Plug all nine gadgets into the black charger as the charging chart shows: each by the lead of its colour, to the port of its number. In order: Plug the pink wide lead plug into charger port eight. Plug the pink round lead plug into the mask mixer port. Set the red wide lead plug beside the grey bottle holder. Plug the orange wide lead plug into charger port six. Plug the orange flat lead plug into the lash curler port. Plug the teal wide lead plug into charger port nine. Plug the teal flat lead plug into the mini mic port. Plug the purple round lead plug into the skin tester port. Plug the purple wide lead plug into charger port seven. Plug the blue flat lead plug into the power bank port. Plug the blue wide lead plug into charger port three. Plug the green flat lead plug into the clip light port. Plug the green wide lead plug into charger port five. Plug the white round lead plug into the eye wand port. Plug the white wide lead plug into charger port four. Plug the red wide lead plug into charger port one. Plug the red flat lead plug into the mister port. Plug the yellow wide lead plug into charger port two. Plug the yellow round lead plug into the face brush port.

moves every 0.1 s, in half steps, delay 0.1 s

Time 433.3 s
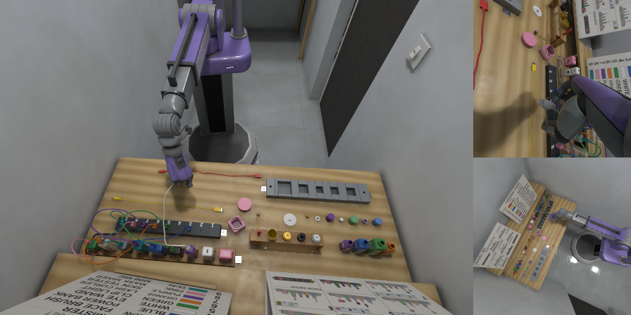C557 R441685348457590496557524422000t518534604i520560604m507533570r492529564l483531557e444631395

R519458437471542543500
R517472430471542543500
R515494425471542543500
R510516419470542545500
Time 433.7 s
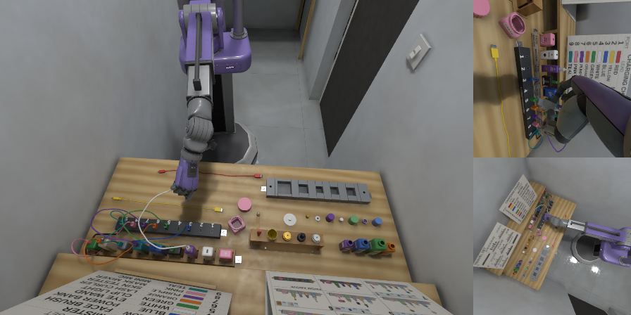C557 R444677334431572498522518404000t518534604i521560604m507533570r492529564l483531557e465630388

R498544423470542545500
R487570430472540541500
R473592447476534534500
R461604464482526528500
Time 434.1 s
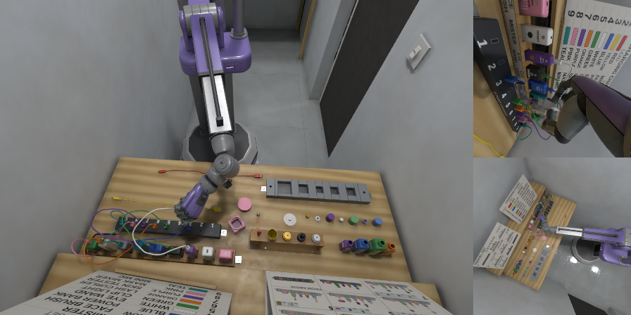C557 R443684321415552508492502400000t518534604i521560604m507533570r492529564l483531557e481650369

R460594480491514516500
R465574492
R472550501
R482530503t500506496i499493497m500500499
